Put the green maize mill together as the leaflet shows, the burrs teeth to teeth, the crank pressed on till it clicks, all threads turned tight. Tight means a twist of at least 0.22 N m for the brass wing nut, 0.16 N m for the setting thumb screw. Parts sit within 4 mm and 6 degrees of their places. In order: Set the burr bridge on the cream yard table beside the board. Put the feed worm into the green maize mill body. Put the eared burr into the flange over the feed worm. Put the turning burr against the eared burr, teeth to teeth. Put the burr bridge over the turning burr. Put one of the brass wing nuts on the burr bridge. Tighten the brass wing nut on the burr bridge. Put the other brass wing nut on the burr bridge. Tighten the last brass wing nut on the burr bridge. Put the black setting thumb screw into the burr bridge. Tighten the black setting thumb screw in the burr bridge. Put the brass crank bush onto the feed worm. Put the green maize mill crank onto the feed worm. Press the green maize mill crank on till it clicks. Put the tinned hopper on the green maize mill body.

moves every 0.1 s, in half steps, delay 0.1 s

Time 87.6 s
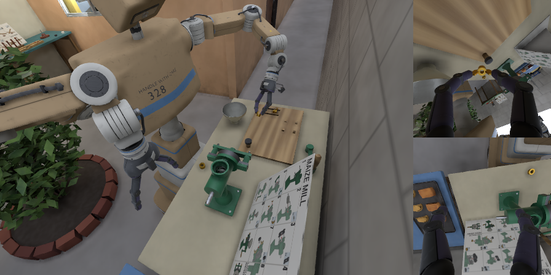C546 R449614319500600500558500581126t500426646i500574647e397538307 L541653429460572444535455418035t500526646i500474647e541577513

L474486417469488525500
L474488417468488527500
L472490416468486527500
L472492416470486527500
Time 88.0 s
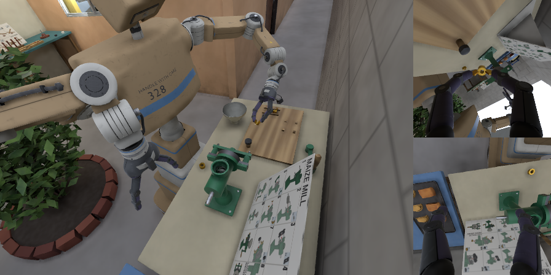C546 R449614319500600500558500581126t500426646i500574647e397537307 L536650412453551428550448431035t500526646i500474647e542585507

L472492416471486525500
L472492416469486525500
L470494416468486527500
L469496420471486525500
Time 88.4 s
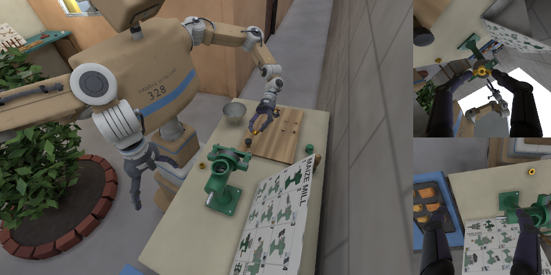C546 R449614319500600500558500581126t500426646i500574647e397537307 L532648396452529417563446445035t500526646i500474647e541598500

L469498428474488522500
L475498446479490517500
L484498465487492511500
L488500476
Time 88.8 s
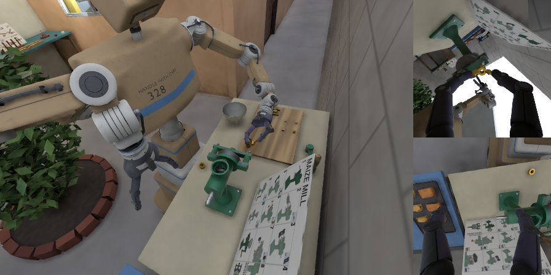C546 R449614319500600500558500581126t500426646i500574647e397537307 L526647379456503410576449461035t500526646i500474647e535612490

L488500482
L490498489
L495496495
hold
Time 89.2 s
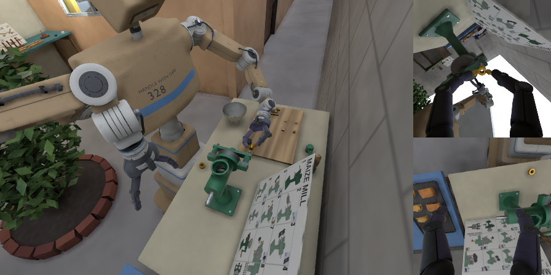C546 R449614319500600500558500581126t500426646i500574647e397537307 L524647375458500409578449464035t500526646i500474647e534615487

hold
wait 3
L499498504
hold
hold
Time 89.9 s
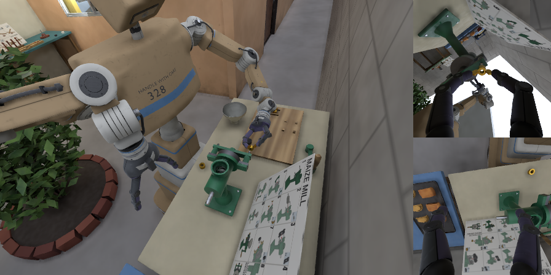C546 R449614319500600500558500581126t500426646i500574647e397537307 L524647375458500409578449464035t500526646i500474647e534615487

hold
L497498497498502501500
L494498490495502503500
L491498487
L492496490
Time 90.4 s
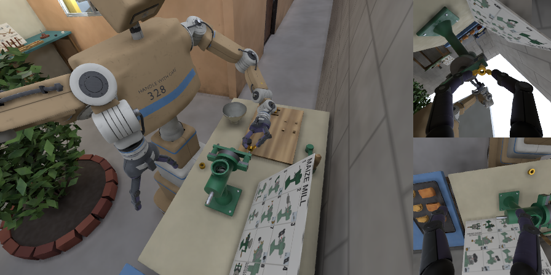C546 R449614319500600500558500581126t500426646i500574647e397537307 L524647374457498410578450464035t500526646i500474647e533615485

L494496492
L494498492
L492498490
L492496490
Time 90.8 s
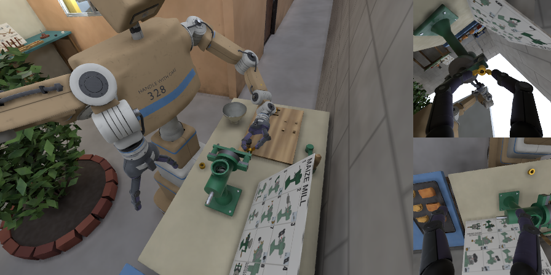C546 R449614319500600500558500581126t500426646i500574647e397537307 L522647372457497410579450464035t500526646i500474647e532616483

L494496490
L494496492496500493500
L495496495480498460500
L496498499463498420500
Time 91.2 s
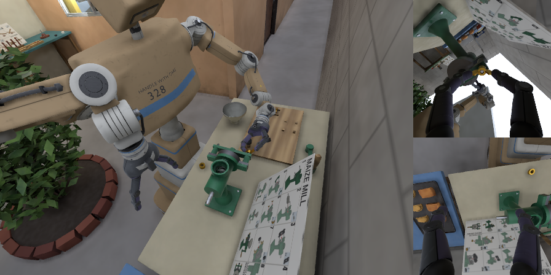C546 R449614319500600500558500581126t500426646i500574647e397537307 L521647369457497410576446466035t500526646i500474647e532617481

L498498501452496399500
L498498501453496401500
L498498501470498434500
hold
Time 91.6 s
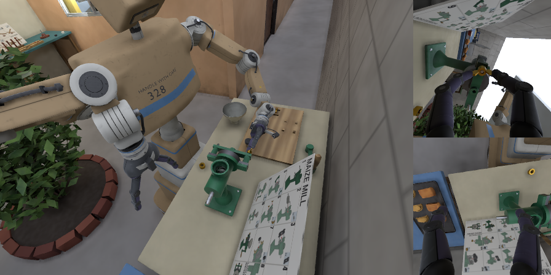C546 R449614319500600500558500581126t500426646i500574647e397537307 L521647369458497410532406488035t500526646i500475647e534614480

L498498501497500495500
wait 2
Lt500491497i500513496
Lt500497499i500504499
Lt500501500i500499500
Lt500503500i500497500
Lt500504500i500495500
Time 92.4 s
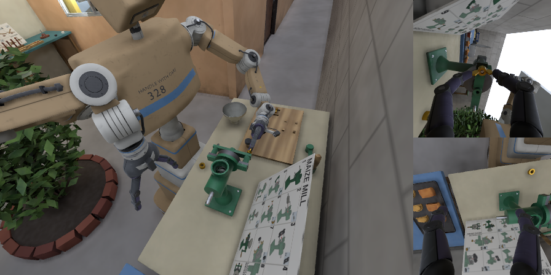C546 R449614319500600500558500581126t500426646i500574647e397537307 L521647369457497410520402493038t500528646i500474647e534614479

hold
hold
L499496502
L502498501
L514504495502502501500
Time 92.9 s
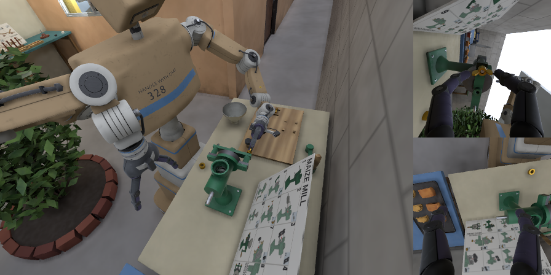C546 R449614319500600500558500581126t500426646i500574647e397537307 L521647369457497410520402493046t500531646i500469647e534614479

L521512489502502499500
L517522490
L505526497
L498518501
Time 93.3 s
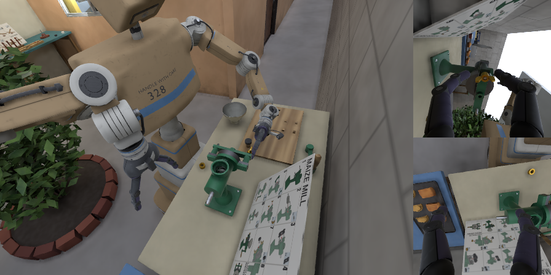C546 R449614319500600500558500581126t500426646i500574647e397537307 L524650367456499410519402492046t500531646i500469647e533615475

hold
hold
hold
L485480509t500498500i500503500
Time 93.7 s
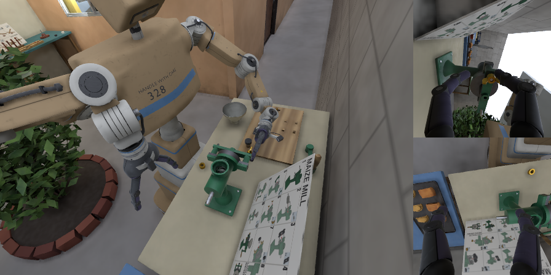C546 R449614319500600500558500581126t500426646i500574647e397537307 L524653367456499410519402492046t500531646i500469647e531616474

L469468517t500494499i500508499
L459478524t500498500i500503500
L454504525t500494499i500508498
L464530518500502500500t500500501i500499500
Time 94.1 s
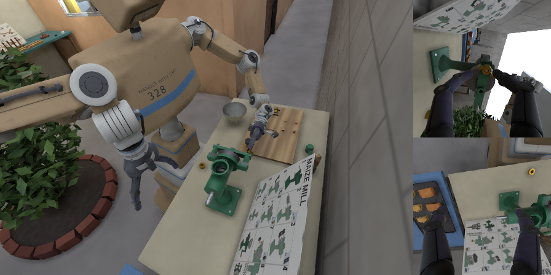C546 R449614319500600500558500581126t500426646i500574647e397537307 L518649370457499410519402492038t500528646i500474646e534614479

L481544508t500499500
L507544496
L528534487t500497499
L542510480
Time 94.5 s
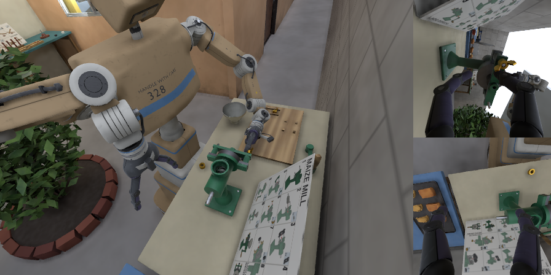C546 R448614319500600500558500581126t500426646i500574647e397537307 L516658371456499410519402492040t500530647i500474646e530618478

L544484481t500497499
L530458487
L509446496
L483452508t500503501
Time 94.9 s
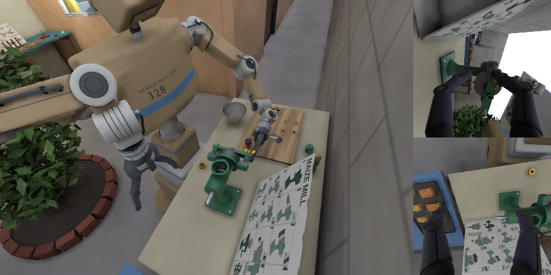C546 R449614319500600500558500581126t500426646i500574647e397537307 L524654367456499410519402492033t500523645i500473646e530618473

L462464519t500505502
L453490523500500500500t500505502
L455516521t500504501
L474540514
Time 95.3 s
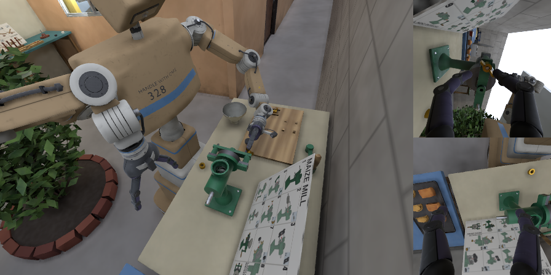C546 R449614319500600500558500581126t500426646i500574647e397537307 L518649370457499410519402492039t500528647i500473646e534614480

L493548502
L519542490t500497499
L538522483t500495499
L544494481t500495499
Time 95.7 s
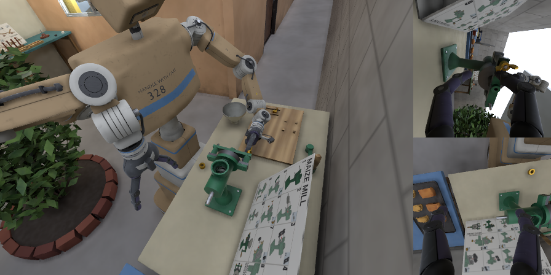C546 R448614319500600500558500581126t500426646i500574647e397537307 L517658370456499410519402492041t500531647i500473646e529619477

L539472483t500496499
L519452490
L496446501t500502500
L472454513t500504501
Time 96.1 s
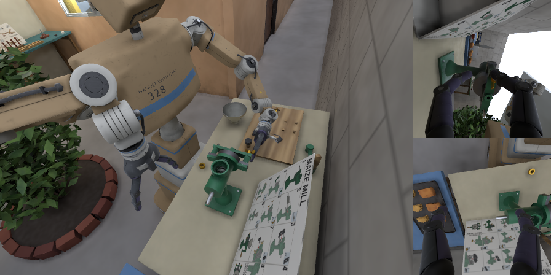C546 R449614319500600500558500581126t500426646i500574647e397537307 L523653367456499410519402491033t500522645i500473646e530617473

L457474522t500506502e517482529
L455504523t500505502
L462528519t500503501
L483544508
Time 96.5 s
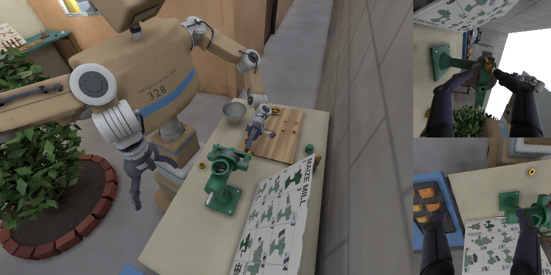C546 R448614319500600500558500581126t500426646i500574647e397538307 L516651370457499410519402491040t500530647i500473646e534614479

L505548497t500498499
L528532487t500496499
L542512480t500494499
L542484482t500495499
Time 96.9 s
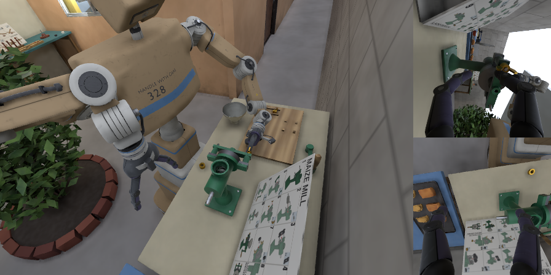C546 R448614319500600500558500581126t500426646i500574647e397538307 L518659369456499410519402492041t500530646i500473646e529619475

L533460486t500497499
L507448496t500501500
L486448507t500503501
L462466519t500505501
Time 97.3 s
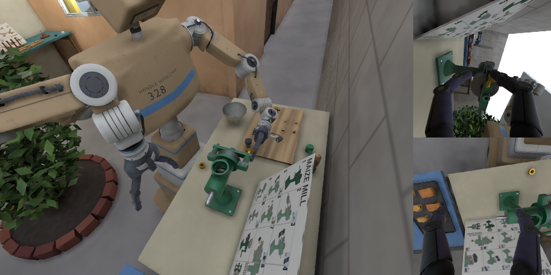C546 R449614319500600500558500581126t500426646i500574647e397537307 L523652367457499410519402491033t500523645i500473646e531616473

L452488525t500505501
L457516522t500504501
L472538513
L496548501
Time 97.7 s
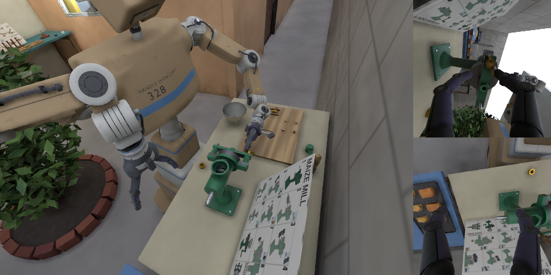C546 R448614319500600500558500581126t500426646i500574647e397537307 L516650370457499410519402491040t500530646i500473646e534614479

L517542492501500502500t500497500
L533520486507500512500t500496499
L539496483512500524500t500495499
L530468487515500531500
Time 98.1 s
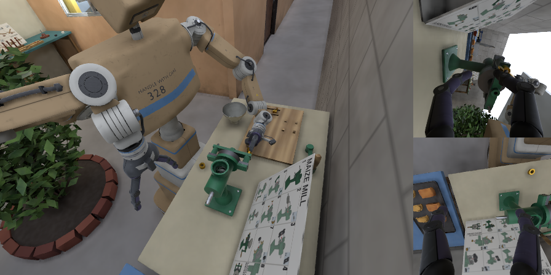C546 R448614319500600500558500581126t500426646i500574647e397538307 L518659369456499410523403490040t500529646i500473646e529619474

L514448493516500533500
L488442505518500534500
L471450515515500531500t500504501
L471468515510500519500t500505501
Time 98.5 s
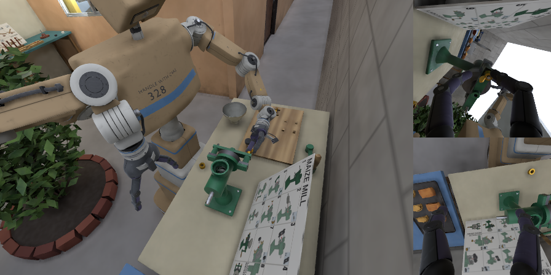C546 R449614319500600500558500581126t500426646i500574647e397537307 L521651367456500410544413479034t500523645i500473646e532616476

Lt500504501
hold
hold
L504496493t500499500i500504501
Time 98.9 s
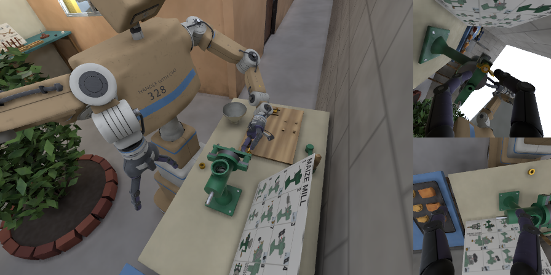C546 R449614319500600500558500581126t500426646i500574647e397537307 L518647369457500410551418476041t500530647i500473646e534614481

L510494484
Lt500499499i500505500
L503496497500500500500t500498499i500502499
Lt500494499i500506498
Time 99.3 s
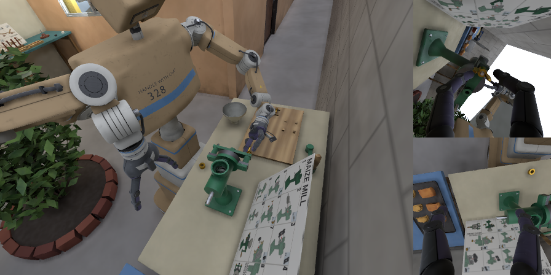C546 R449614319500600500558500581126t500426646i500574647e397537307 L520647367456500410551418476035t500529646i500477647e534614478

L499496502497500495500t500496500i500503500
L499498502482500466500t500496500
L499498502468500434500t500496500
L498498501460498415500t500496500
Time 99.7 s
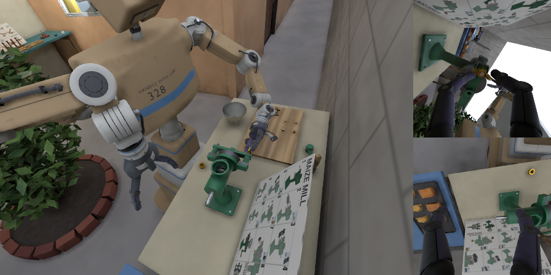C546 R449614319500600500558500581126t500426646i500574647e397537307 L520647367456499410539410482027t500524646i500481646e534614478

L499496502457498412500t500498500i500503499
L499498502457500412500t500494498i500511496
L498498501460500417500t500489496i500518493
L499496502474500448500t500487495i500520492
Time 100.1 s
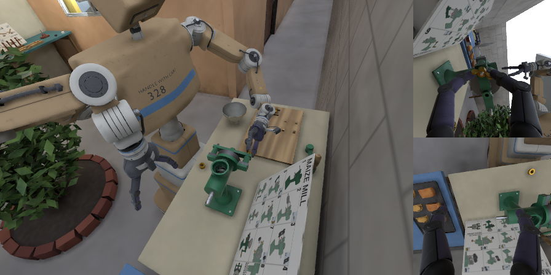C546 R449614319500600500558500581126t500426646i500574647e397538307 L520647367456499410479403511025t500523646i500481646e535611476

L499496502489500479500t500488496i500519493
hold
Lt500488496
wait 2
Lt500489497i500516494
Lt500495498i500507497
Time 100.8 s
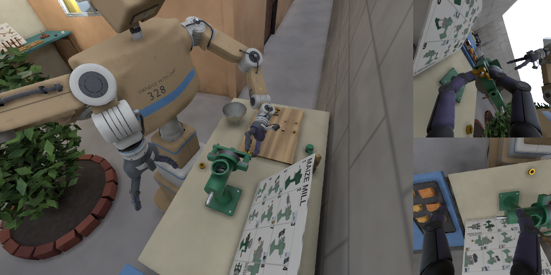C546 R449614319500600500558500581126t500426646i500574647e397537307 L520647367456499410465408518022t500521645i500483646e535611474

Lt500501500i500497500
Lt500504501i500494501
Li500494501
Li500494501
L509498521502498501500t500501500
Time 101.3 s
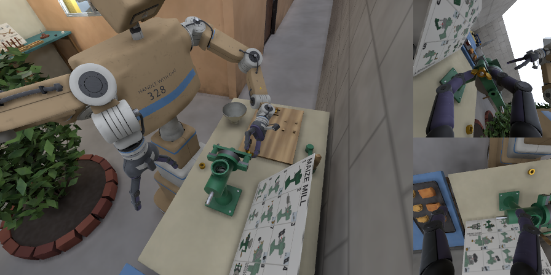C546 R449614319500600500558500581126t500426646i500574647e397537307 L520647367456499410464408518031t500525646i500477647e535611475

L523498556506494502500
L532498576513488507500t500499500
L532496576520480511500t500499500i500501500
L527496565525476515500i500502500
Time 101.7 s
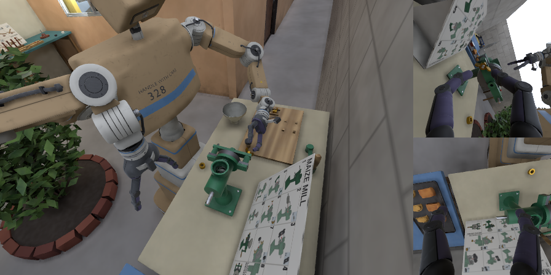C546 R449614319500600500558500581126t500426646i500574647e397538307 L525647377462504408466406510034t500525646i500474647e538607484

L526498560527476515500
L526498558527476515500e509456562
L526500558529474516500e503458559
L528498559529474516500e499458558
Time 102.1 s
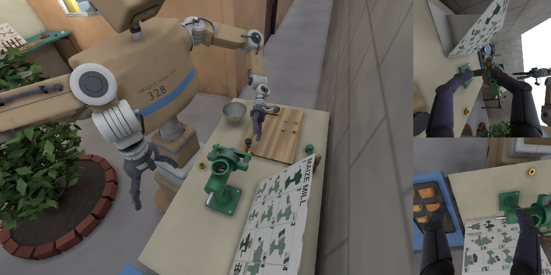C546 R449614319500600500558500581126t500426646i500574647e397538307 L530648388476516404475404490032t500524646i500476647e541599499

L526500558527476515500e497460553
L526500558527476515500
L527500557527474515500
L527500557529474516500
